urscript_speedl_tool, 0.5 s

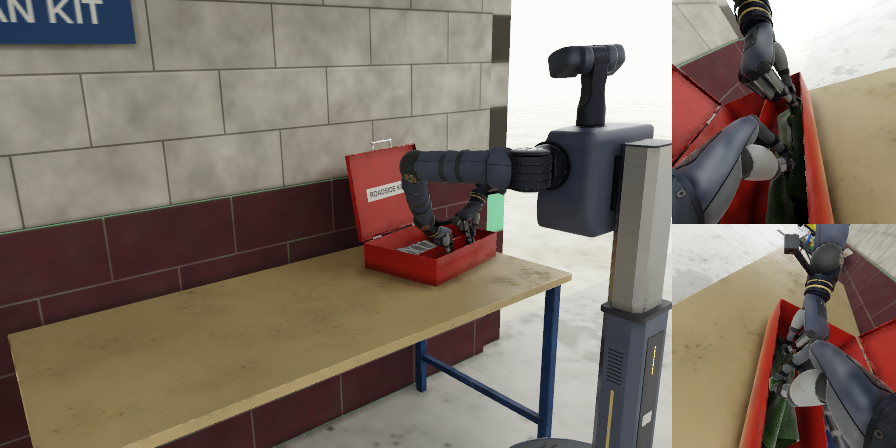R 473 583 1932, 5 99 -9, -86 -1 -51, 0, tips 15 41 125, 22 55 126, 7 45 63, -10 43 56, -22 42 51. L 388 624 1880, 27 96 11, -42 22 -88, 0, tips 16 -41 126, 18 -54 126, 7 -45 63, -10 -43 56, -22 -42 51. Base. Camera 697, -1 25 97, 100 4 0

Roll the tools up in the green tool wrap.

speedl(in_tool([0.000, 0.000, 0.000, 0.00, 0.00, 0.00]), a=5) # right
rq_move(254) # right
set_thumb([0.000, 0.000, 0.000]) # right
set_index([0.000, 0.000, 0.000]) # right
set_middle([0.000, 0.000, 0.000]) # right
set_ring([0.000, 0.000, 0.000]) # right
set_little([0.000, 0.000, 0.000]) # right
speedl(in_tool([0.007, 0.008, 0.016, -0.04, 0.07, 0.02]), a=5) # left
rq_move(255) # left
set_thumb([0.000, 0.000, 0.000]) # left
set_index([0.000, 0.000, 0.000]) # left
set_middle([0.000, 0.000, 0.000]) # left
set_ring([0.000, 0.000, 0.000]) # left
set_little([0.000, 0.000, 0.000]) # left
set_base([0.000, 0.000, 0.000])
